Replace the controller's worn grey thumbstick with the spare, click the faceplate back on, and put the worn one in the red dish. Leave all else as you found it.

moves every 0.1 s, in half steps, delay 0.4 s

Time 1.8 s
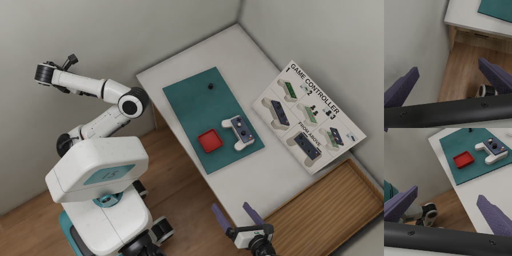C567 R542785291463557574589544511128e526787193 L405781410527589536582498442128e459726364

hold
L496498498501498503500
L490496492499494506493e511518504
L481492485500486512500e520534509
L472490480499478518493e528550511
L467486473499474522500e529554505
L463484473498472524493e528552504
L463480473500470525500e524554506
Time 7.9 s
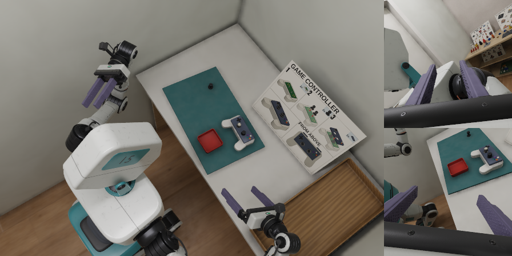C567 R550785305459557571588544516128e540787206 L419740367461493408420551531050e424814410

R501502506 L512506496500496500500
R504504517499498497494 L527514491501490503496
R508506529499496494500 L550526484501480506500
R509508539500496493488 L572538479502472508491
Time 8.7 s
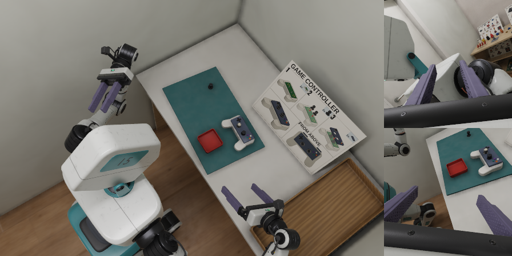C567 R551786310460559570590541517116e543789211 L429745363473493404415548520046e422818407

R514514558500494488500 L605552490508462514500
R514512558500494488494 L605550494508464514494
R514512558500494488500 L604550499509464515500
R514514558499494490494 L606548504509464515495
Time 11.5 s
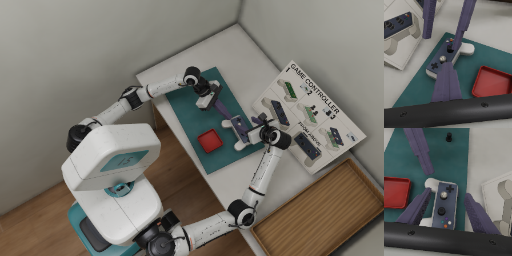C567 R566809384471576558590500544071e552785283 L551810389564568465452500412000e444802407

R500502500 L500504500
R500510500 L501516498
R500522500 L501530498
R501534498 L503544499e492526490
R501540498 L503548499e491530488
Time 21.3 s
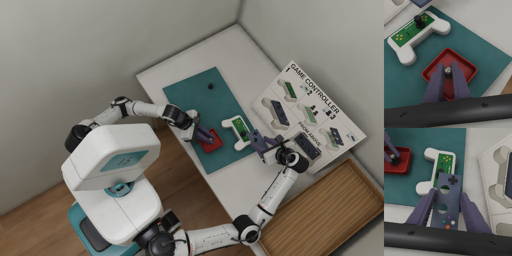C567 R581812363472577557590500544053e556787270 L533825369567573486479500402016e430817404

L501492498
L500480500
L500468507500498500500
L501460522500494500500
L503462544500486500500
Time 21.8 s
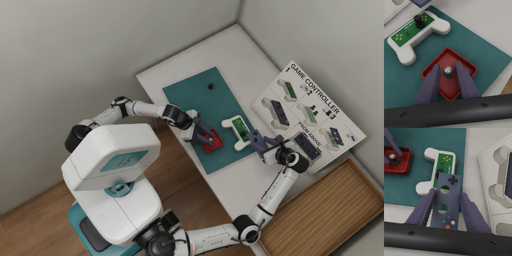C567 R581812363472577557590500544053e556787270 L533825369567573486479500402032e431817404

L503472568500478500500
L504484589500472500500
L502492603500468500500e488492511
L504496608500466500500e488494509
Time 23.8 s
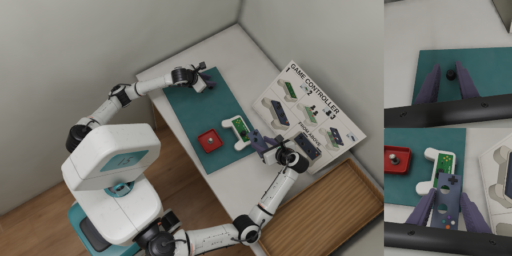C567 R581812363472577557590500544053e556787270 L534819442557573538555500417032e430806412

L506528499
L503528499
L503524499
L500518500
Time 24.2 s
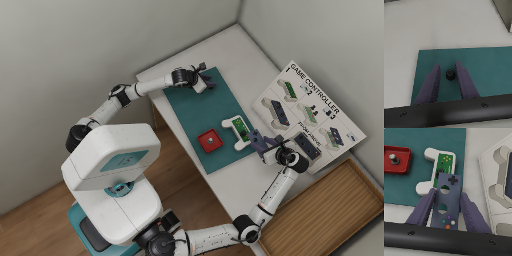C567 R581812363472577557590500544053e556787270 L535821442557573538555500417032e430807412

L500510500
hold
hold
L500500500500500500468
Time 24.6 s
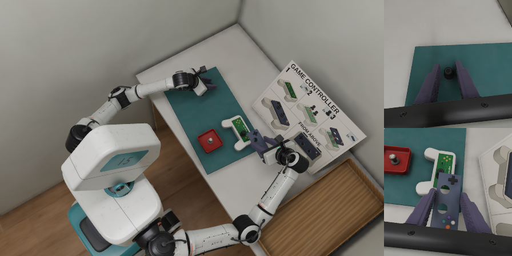C567 R581812363472577557590500544053e556787270 L535826442557573538555500417032e429809411

hold
hold
hold
hold
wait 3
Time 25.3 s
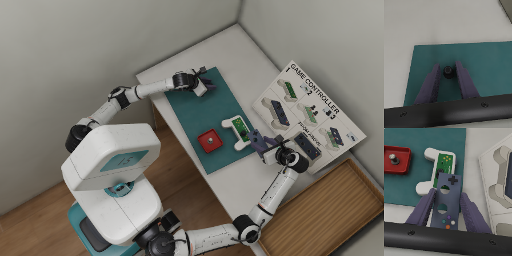C567 R581812363472577557590500544053e556787270 L535826442557573538555500417017e429809411

L500490500
L501478498e510496499
L506460490
L511444479
L520436460500502500500
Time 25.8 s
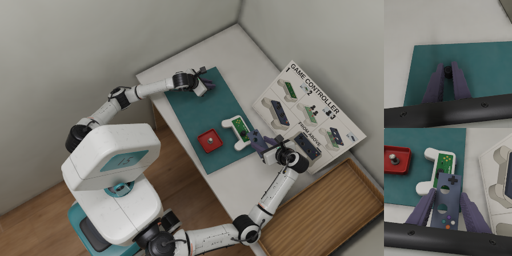C567 R581812363472577557590500544053e556787270 L535826442557573538555500417016e429809411

L530440443500506500500
L541456426500514500500
L545476415500520500500
L551492407500526500500
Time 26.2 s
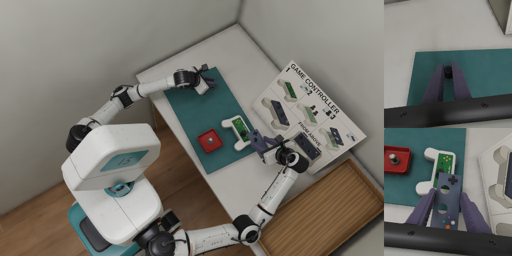C567 R581812363472577557590500544053e556787270 L537816439557573538555500417016e433806411

L554498402500528500500
L554502402500530500500e541502469
L552502401500530500500
L550504404498528499500
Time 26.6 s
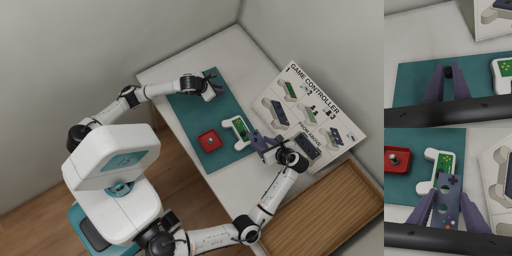C567 R581812363472577557590500544053e556787270 L548808419562573529542501409016e444801408

L549506410498526499500
L537510429500522500500
L526514450500516500500
L512522472
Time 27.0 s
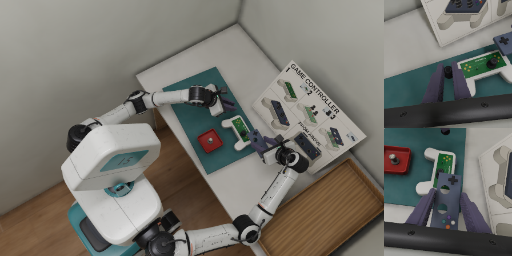C567 R581812363472577557590500544053e556787270 L559809398566573515522501402016e453801401

L504524490
L500518500
L499512502
L500506500
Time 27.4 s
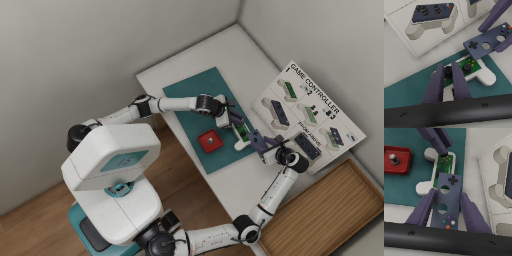C567 R581812363472577557590500544053e556787270 L565812386567573507510500401016e457801397

hold
hold
L500502500
L500504500
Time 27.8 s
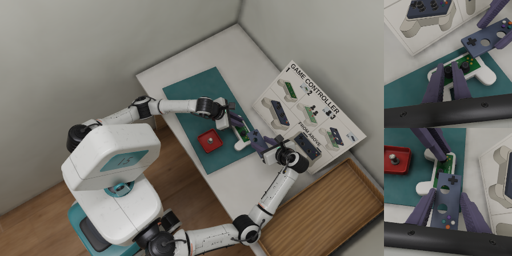C567 R581812363472577557590500544053e556787270 L565815386568573507510500401016e456802397

L499508502
L499510502
L500510500
L498508499
hold
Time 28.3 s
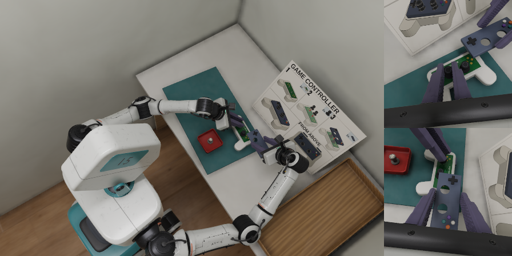C567 R581812363472577557590500544053e556787270 L565816386568573507510500401016e456803397

L500502500
hold
hold
L500504500
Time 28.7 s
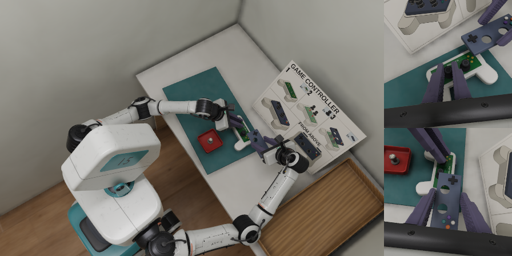C567 R581812363472577557590500544053e556787270 L565818386568573507510500401016e455804397

L500510500
L500514500
L500512500500500500516
L500506500
hold
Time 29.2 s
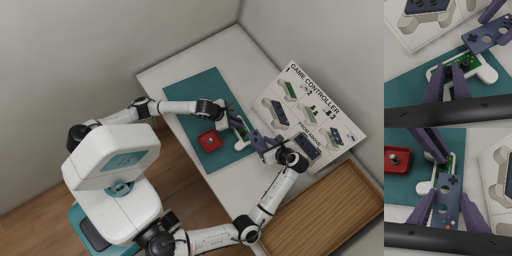C567 R581812363472577557590500544053e556787270 L565818386568573507510500401016e455804397

hold
hold
L500490500
L500480500
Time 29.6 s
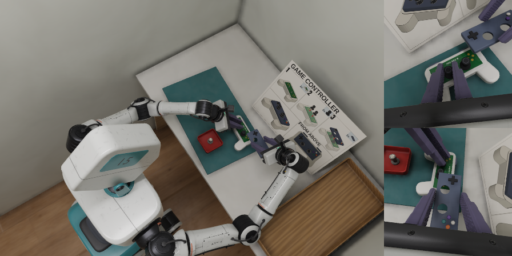C567 R581812363472577557590500544053e556787270 L565820386568573507510500401029e455805397

L494468506
R499500502 L485460512e499490509
R493500512 L469458528
R484498523 L453460542
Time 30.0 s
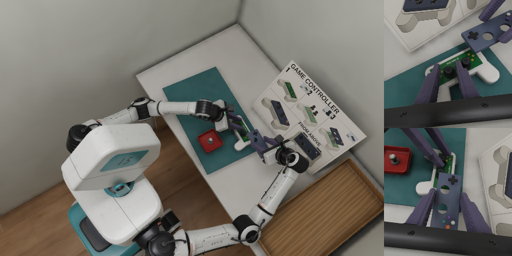C567 R581812363472577557590500544053e556787270 L565818386568573507510500401032e455804397

R468496544 L437466555
R455496561 L430472560
R451498568 L433478559
R452500567 L440480552
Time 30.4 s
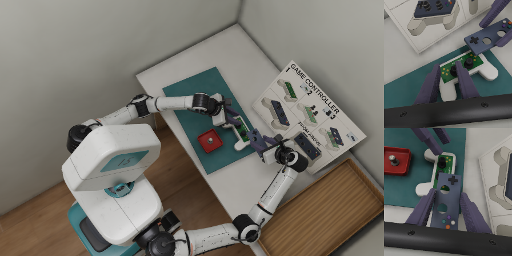C567 R580812366472577557590500544053e556787272 L559810392568573507510500401032e452802401

R462506550503500499500 L456486536
R476512532 L474492524
R491518515 L488498511500500500500
R497518505 Le499506497
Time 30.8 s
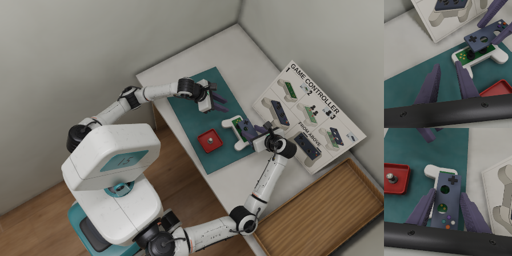C567 R569812380472577557590500544053e553787280 L544804404568573507510500401032e441802410

R500514500
R501508498
hold
hold
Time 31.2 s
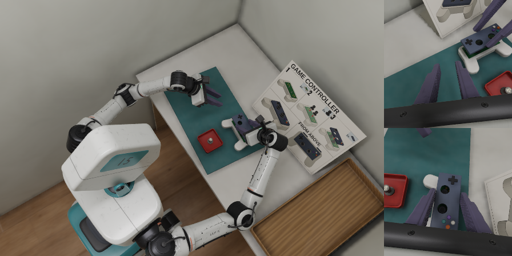C567 R566815384472576558590499544053e552789282 L540803407568573507510500401032e437802411

hold
R501502498499500502500
R503506499
R500514500
R500520500
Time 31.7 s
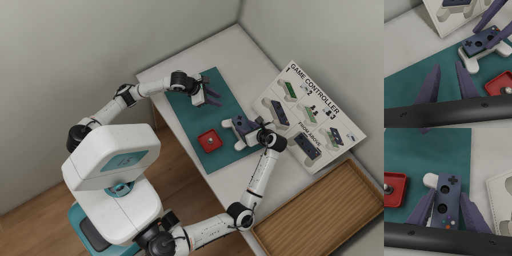C567 R566816384472576558590499544053e552789282 L541803407568573507510500401032e438802411

R501522498
R501522498
R500516500500496500500
R500508500500494500500
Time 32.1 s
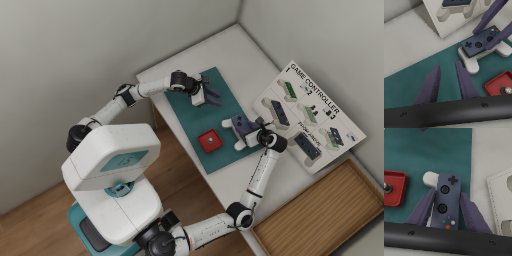C567 R566818384471577558590500544053e552790282 L541803407568573507510500401032e438802411

R499506502500504500500
R500506500498512499500
R500508500
R500512500499500502500
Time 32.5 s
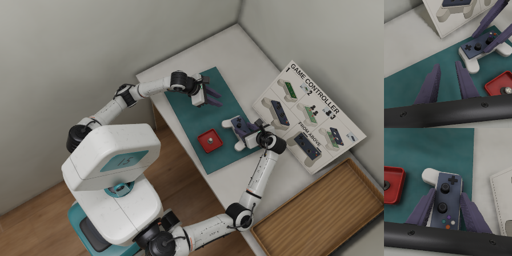C567 R566822384470576557589500546053e551791282 L541803407568573507510500401032e438802411

R500518500499496502500
R500524500 L502500501
R500530500
R500534500
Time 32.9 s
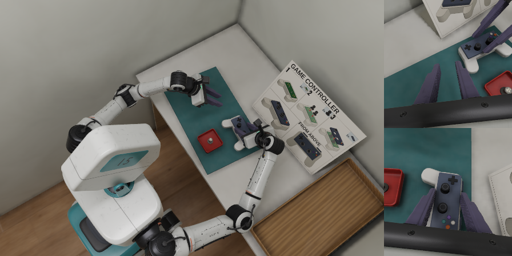C567 R566822384473577559591500542053e552792280 L540803407568573507510500401032e438802411

R500536500
R500534500
R500520500
R500506500
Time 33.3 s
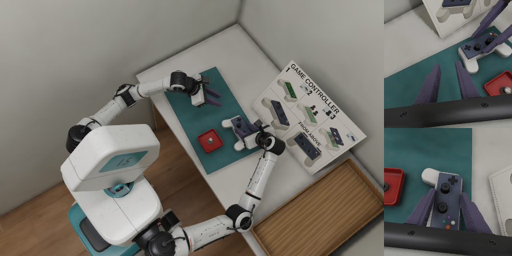C567 R566822384472575559590499543053e551793281 L540803407568573507510500401032e438802411

R500494500
R499484502
R499482502
hold
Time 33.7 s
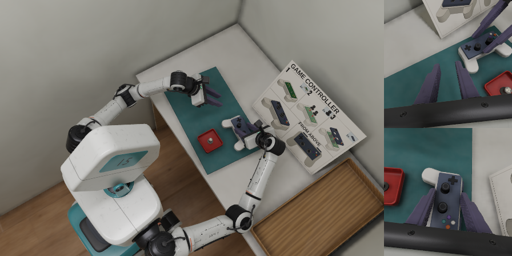C567 R566822384472576559590500543053e552793280 L540803407568573507510500401032e438802411

hold
hold
R500502500
R500506500
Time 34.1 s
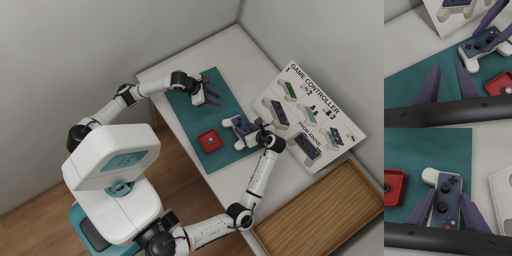C567 R566820384472577558590500543053e552791282 L541803407568573507510500401032e438802411

R501510498
R501508498500500500517
R500504500
hold
hold
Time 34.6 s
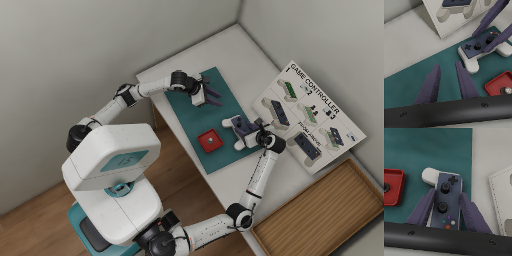C567 R566821384472577558590500543053e552791282 L541803407568573507510500401032e438802411

hold
hold
hold
R498492499
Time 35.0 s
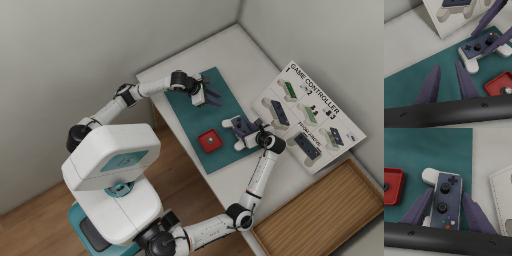C567 R567822384472577558590500543070e552792281 L541803407568573507510500401032e438802411

R499480497
R503462495
R507448488e504480505
R513440475
R517436461
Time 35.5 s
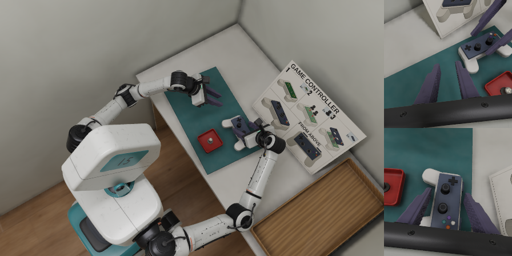C567 R566820384472577558590500543070e552791281 L541803407568573507510500401032e438802411

R521440454
R521450454
R517464466500498500500
R512476477
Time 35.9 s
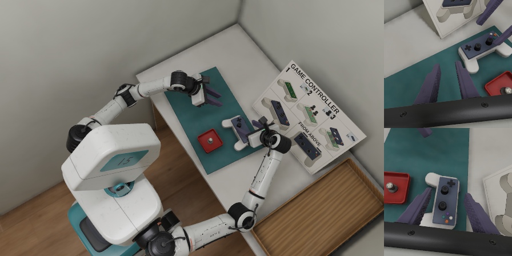C567 R569808378472577558590500543070e554786280 L541803407568573507510500401032e438802411

R505490489
hold
hold
hold
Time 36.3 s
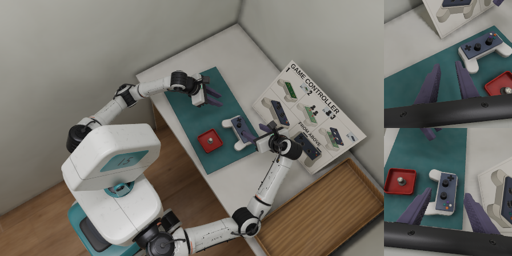C567 R573799371472577558590500544070e556782276 L541803407568573507510500401032e438802411

hold
hold
hold
hold
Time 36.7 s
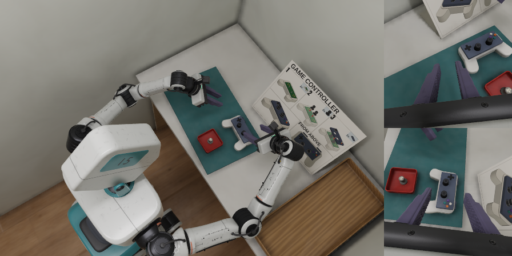C567 R573799370472577558590500544070e556782275 L541803407568573507510500401032e438802411

hold
hold
hold
hold
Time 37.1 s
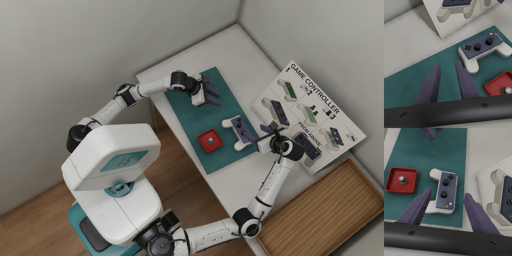C567 R573799370472577558590500544070e556782275 L541803407568573507510500401032e438802411

done
